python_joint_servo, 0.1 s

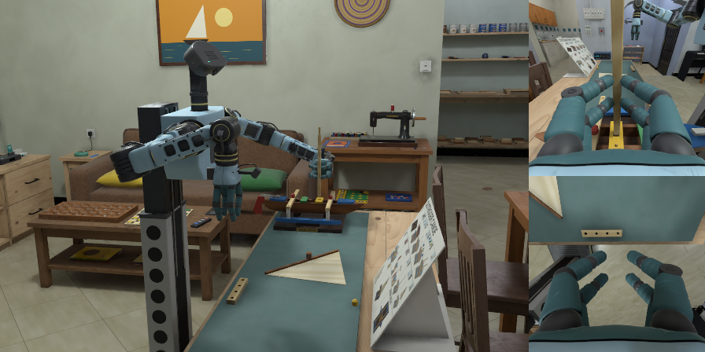R joints 107 109 -88 107 90 -109 89, 301 -542 263, 0 0 -100, 0 -100 0, 26, tips 19 -21 131, 19 21 131, -19 21 131, -19 -21 131. L joints 49 66 -69 79 -9 79 159, 461 220 206, -1 -100 0, -100 1 0, 6, tips 18 11 131, 19 -11 131, -19 -11 131, -19 12 131. Torso joints 713. Base. Camera 683 -1881 687, -20 95 -23, 98 20 -2
right.servo_j([1.874, 1.896, -1.536, 1.866, 1.575, -1.903, 1.545])
right.gripper.move(0.026)
right.move_thumb(0.019, -0.021, 0.131)
right.move_index(0.019, 0.021, 0.131)
right.move_middle(-0.019, 0.021, 0.131)
right.move_ring(-0.019, -0.021, 0.131)
left.servo_j([0.848, 1.146, -1.210, 1.377, -0.153, 1.378, 2.774])
left.gripper.move(0.006)
left.move_thumb(0.018, 0.011, 0.131)
left.move_index(0.019, -0.011, 0.131)
left.move_middle(-0.019, -0.011, 0.131)
left.move_ring(-0.019, 0.012, 0.131)
torso.move(0.713)
base.move(0.000, 0.000, 0.000)

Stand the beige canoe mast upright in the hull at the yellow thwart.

right.move_ring(-0.019, -0.022, 0.131)
left.servo_j([0.845, 1.143, -1.211, 1.370, -0.155, 1.379, 2.767])
left.gripper.move(0.000)
left.move_thumb(0.018, -0.003, 0.125)
left.move_index(0.019, 0.013, 0.118)
left.move_middle(-0.019, 0.013, 0.118)
left.move_ring(-0.019, -0.012, 0.118)
